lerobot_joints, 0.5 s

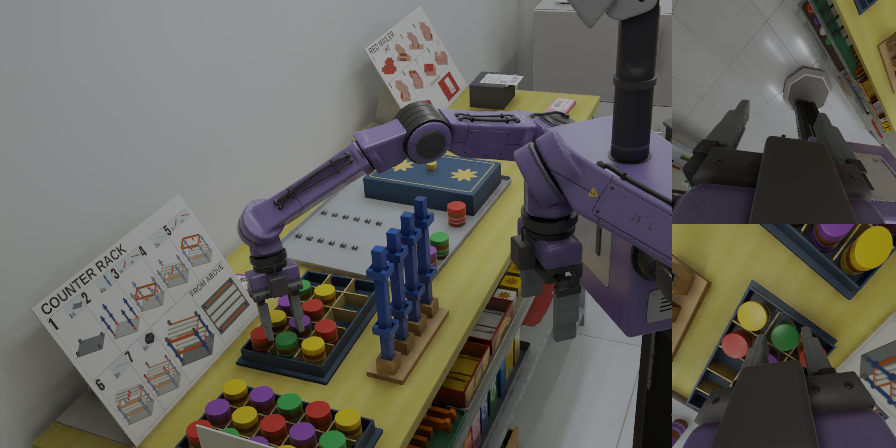R joints 114 -8 -6 50 49 -80 -81, 653 -148 80, -3 26 -97, 99 13 0, 48. L joints 169 71 52 120 6 -145 105, 333 302 347, 0 0 -100, -1 -100 0, 94. Torso joints 740. Base. Camera 739 1169 1035, -14 -86 -49, -97 21 -11
{"right_j1.pos": 114.4, "right_j2.pos": -8.0, "right_j3.pos": -6.3, "right_j4.pos": 50.0, "right_j5.pos": 49.0, "right_j6.pos": -79.8, "right_j7.pos": -80.9, "right_grip.pos": 52, "left_j1.pos": 168.7, "left_j2.pos": 71.0, "left_j3.pos": 51.6, "left_j4.pos": 119.7, "left_j5.pos": 6.4, "left_j6.pos": -145.3, "left_j7.pos": 105.4, "left_grip.pos": 100, "t1.pos": 740.0, "forward.pos": 0.0, "left.pos": 0.0, "turn_left.pos": 0.0}

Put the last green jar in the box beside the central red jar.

{"right_j1.pos": 117.4, "right_j2.pos": -7.6, "right_j3.pos": -5.5, "right_j4.pos": 50.5, "right_j5.pos": 48.9, "right_j6.pos": -82.6, "right_j7.pos": -78.9, "right_grip.pos": 66, "left_j1.pos": 168.8, "left_j2.pos": 71.0, "left_j3.pos": 51.6, "left_j4.pos": 119.7, "left_j5.pos": 6.5, "left_j6.pos": -145.3, "left_j7.pos": 105.5, "left_grip.pos": 100, "t1.pos": 740.0, "forward.pos": 0.0, "left.pos": 0.0, "turn_left.pos": 0.0}
